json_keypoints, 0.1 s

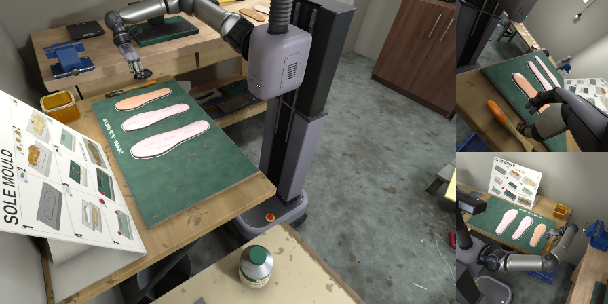R 430 -355 61, 0 5 -100, -1 100 5, 25, tips 13 20 104, 20 58 105, 5 58 105, -9 34 56. Base. Camera 642 639 597, -37 -59 -72, -84 54 0
{"arm": {"points": [429.7, -360.5, 181.1, 430.0, -377.2, 60.1, 429.6, -332.2, 62.3], "thumb": [12.6, 20.5, 104.4], "index": [19.8, 58.2, 105.4], "middle": [5.4, 57.9, 105.0], "ring": [-8.7, 34.0, 55.6]}, "base": [0.0, 0.0, 0.000]}

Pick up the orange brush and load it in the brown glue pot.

{"arm": {"points": [432.7, -381.1, 151.9, 433.2, -380.7, 29.8, 433.8, -336.8, 38.1], "thumb": [12.7, 20.7, 104.4], "index": [19.8, 58.3, 105.4], "middle": [5.4, 58.7, 104.8], "ring": [-8.7, 34.0, 55.9]}}
